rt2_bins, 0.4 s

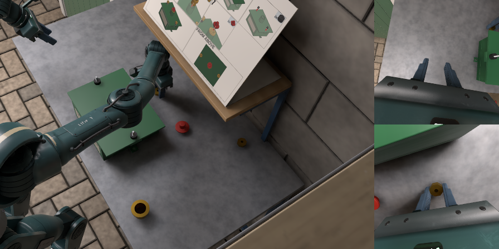R 622 -245 12, 1 0 -100, 50 87 1, 29. L 540 131 153, 45 -29 -85, -53 -85 0, 40. Base. Camera -130 -688 1173, 49 21 -84, 47 -88 6

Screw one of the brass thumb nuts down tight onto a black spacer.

0 126 129 130 124 121 128 254 128 128 128 128 128 128 162 128 128 128
